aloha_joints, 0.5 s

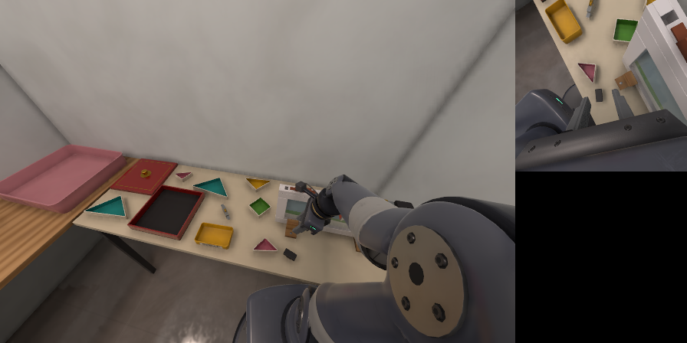R joints 19 0 123 26 56 -96, 320 -6 211, 17 32 -93, 89 -46 1, 42. Torso joints 511. Head -3 43. Camera 22 149 742, 73 -4 -68, -5 -100 0
[0.335, 0.008, 2.152, 0.447, 0.969, -1.683, 0.38, 0.511, -0.051, 0.752]

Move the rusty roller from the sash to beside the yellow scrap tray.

[0.345, 0.101, 1.746, 0.394, 1.318, -1.688, 0.37, 0.511, -0.051, 0.752]
